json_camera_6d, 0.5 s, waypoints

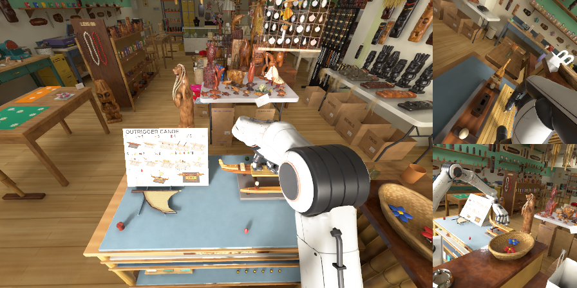R 245 128 847, 0 78 63, 100 0 0, 23, tips 24 35 155, 24 96 157, 9 64 89, -14 61 79, -31 60 72. Base. Camera 758, 0 -78 -62
{"arm": {"position": [0.245, 0.128, 0.847], "rotation": [-0.001, -0.625, 0.781, 1.000, -0.003, -0.002], "gripper": 0.023, "thumb": [0.024, 0.035, 0.155], "index": [0.024, 0.096, 0.157], "middle": [0.009, 0.064, 0.089], "ring": [-0.014, 0.061, 0.079], "little": [-0.031, 0.060, 0.072]}, "base": [0.000, 0.000, 0.000]}

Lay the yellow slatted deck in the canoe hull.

{"arm": {"position": [0.245, 0.141, 0.857], "rotation": [-0.001, -0.620, 0.785, 1.000, -0.002, -0.001], "gripper": 0.008, "thumb": [0.025, 0.044, 0.153], "index": [0.025, 0.088, 0.154], "middle": [0.009, 0.064, 0.089], "ring": [-0.015, 0.061, 0.079], "little": [-0.031, 0.059, 0.073]}, "base": [0.000, 0.000, 0.000]}
